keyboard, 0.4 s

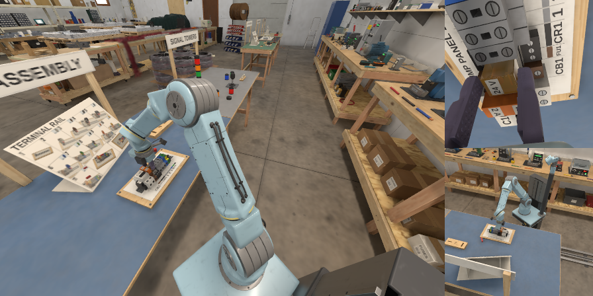R -320 517 440, -1 100 -1, 94 0 -35, 36. Base. Camera 1465, 0 67 74, 100 0 0

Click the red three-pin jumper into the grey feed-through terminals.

> a8 r25 w22 e7 x12
